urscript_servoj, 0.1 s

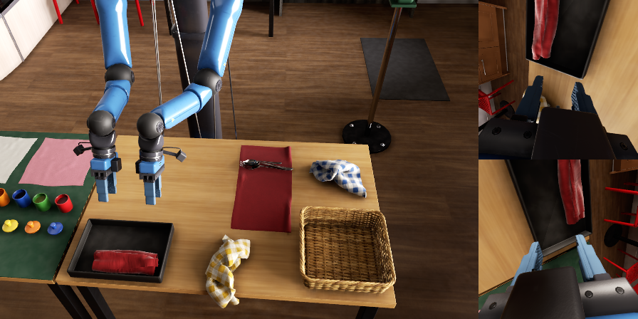R joints -13 29 79 -5 -80 -80, 689 -92 177, 46 2 -89, 89 4 46, 53. L joints -18 30 77 -10 -81 -70, 682 53 176, 46 2 -89, -89 -4 -46, 46. Torso joints 732. Base. Camera 1430 468 1156, -68 -13 -72, -16 99 -3
servoj([-0.2296, 0.5013, 1.3719, -0.0827, -1.4026, -1.3946]) # right
rq_move(112) # right
servoj([-0.3224, 0.5201, 1.3361, -0.1670, -1.4088, -1.2150]) # left
rq_move(131) # left
set_torso([0.732])
set_base([0.000, 0.000, 0.0000])

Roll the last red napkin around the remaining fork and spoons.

servoj([-0.2489, 0.4047, 1.5121, -0.0813, -1.5040, -1.3814]) # right
rq_move(125) # right
servoj([-0.3427, 0.4247, 1.4740, -0.1587, -1.5076, -1.2119]) # left
